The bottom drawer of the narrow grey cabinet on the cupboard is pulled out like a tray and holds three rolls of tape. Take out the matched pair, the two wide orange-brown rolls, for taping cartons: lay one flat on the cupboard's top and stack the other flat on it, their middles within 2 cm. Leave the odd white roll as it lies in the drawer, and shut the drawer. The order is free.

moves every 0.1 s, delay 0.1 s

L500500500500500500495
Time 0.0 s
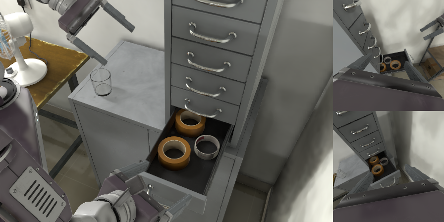C548 R498650332550557565576506435110e431559306 L467623417577553466443536426110e374555403

L502505497499500501500
L506513492498500502484
R499499501 L512522486497499502500
L516532481497498503488
L519537478496498504500
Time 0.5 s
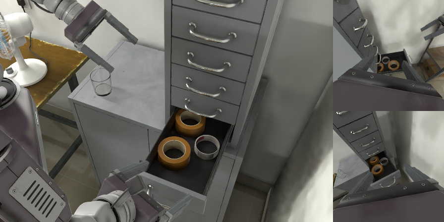C548 R498650332550557564576506435110e431559306 L472632411576555465443531424082e380556407

L520540476496499505489
L520541475496499505500
L520541475496498505488
L519540476496498504500
L519540476496498504491
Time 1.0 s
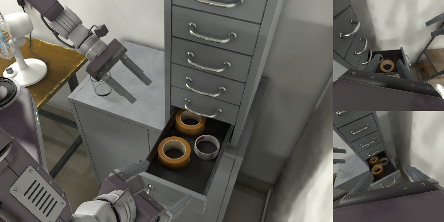C548 R498650332550558564576506435110e431559306 L483654398571559462442519421059e401561413

L520540476496498504500
L520540475497498504500
L520540475497498504500
L519540476496498504500
L519540476496498504500
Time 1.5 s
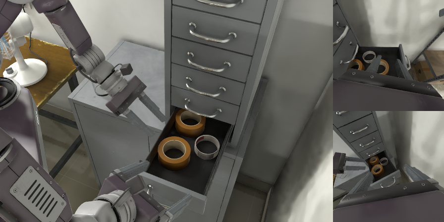C548 R498650332550558564576506435110e431559306 L495676384568562460444509418050e424575409

L519540476496498504500
L517539477497498504500
L515538479497497503500
L511533483
L507524488499499501500
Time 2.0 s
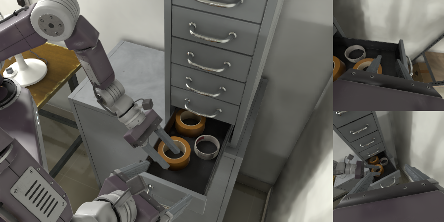C548 R498650332550558564576506435110e431559306 L504698372565564459446501416050e438593401

L503513493
hold
hold
hold
L499499501
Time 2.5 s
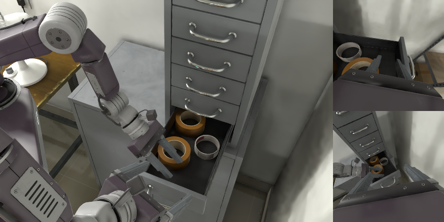C548 R498650332550557565576506435110e431559306 L505701370565565459447500415050e440597400

hold
hold
L498499501
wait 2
L498499500
L496499494
L493499488
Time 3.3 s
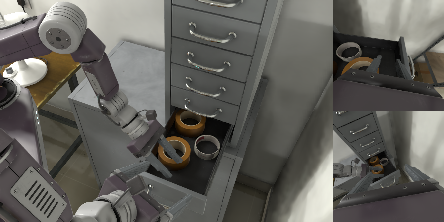C548 R498650332550558565576506435110e431559306 L504701369564565459447500415050e440597399

L492499485
L493499487
L494499490
hold
R499499500
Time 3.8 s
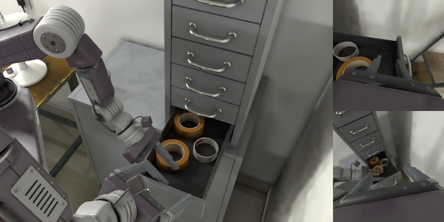C548 R498650332550558565576506435110e431559306 L502701364565565460447500415049e439596394

hold
L498498501
L497493507500499500500
L495489516500497500500
L493490526500495501500
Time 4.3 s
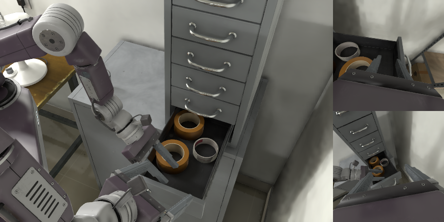C548 R498650331550557565576506435110e431559306 L501699367565565461448500414050e438594396

L492493532500494501500
L492499528501494501500
L493503520501496501500
L496503510
L498501503500499501500
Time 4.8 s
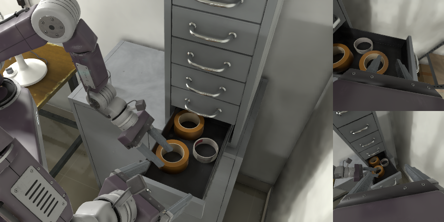C548 R498650332550558565576506435110e431559306 L498698379567566467455500411050e437591402

hold
L499499500
L500501501
L503508501
L507516501
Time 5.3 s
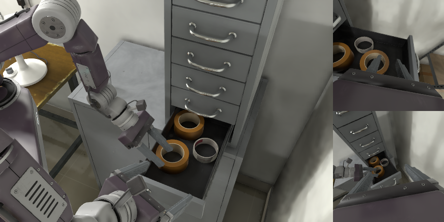C548 R498650332550557565576506435110e431559306 L498700379567567467456500410050e438593402

L509522500
L508524499
L506520498
L503514498
L500507499
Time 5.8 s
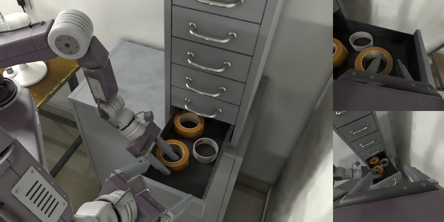C548 R498650332550558565576506435110e431559306 L503711378567567467456500410050e442602402

hold
L499499501
L499499501500500500463
hold
hold
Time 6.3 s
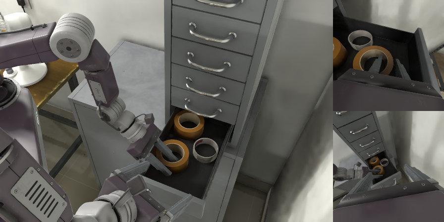C548 R498650332550557565576506435110e431559306 L503712378567567467456500410023e443604401

hold
hold
hold
L499489500
L499477500
L498468501
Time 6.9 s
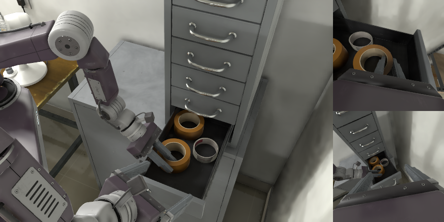C548 R499650332550558565576506435110e431559306 L503707378567567467456500410023e441600401

L498464501
L499467500
L499475500
L499487500
hold
